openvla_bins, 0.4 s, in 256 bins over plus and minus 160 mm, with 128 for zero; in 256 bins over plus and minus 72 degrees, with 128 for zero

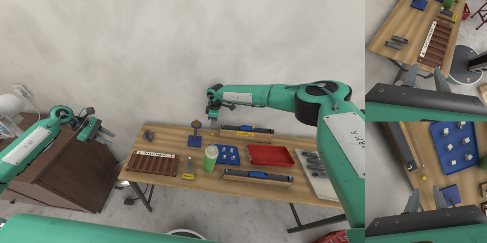R 181 11 793, 9 74 67, -31 66 -69, 32. L -349 85 648, 64 52 56, 6 69 -72, 38. Base. Camera 680, 0 -72 -70

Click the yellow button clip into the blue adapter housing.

128 130 130 128 129 129 73 128 128 128 128 128 128 88 128 128 128
